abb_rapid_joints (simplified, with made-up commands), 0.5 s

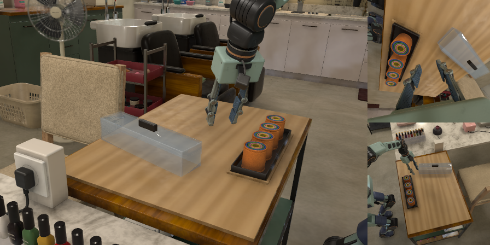R joints 15 31 53 113 -57 60 116, 488 117 142, 24 -29 -93, 74 67 -1, 48. Torso joints 305. Base. Camera 231 885 443, 40 -84 -37, -90 -44 4
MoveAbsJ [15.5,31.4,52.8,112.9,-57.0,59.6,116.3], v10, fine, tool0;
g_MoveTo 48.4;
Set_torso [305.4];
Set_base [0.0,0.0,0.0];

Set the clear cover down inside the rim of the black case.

MoveAbsJ [18.8,45.1,56.9,93.7,-57.2,62.7,84.8], v200, fine, tool0;
g_MoveTo 35.2;
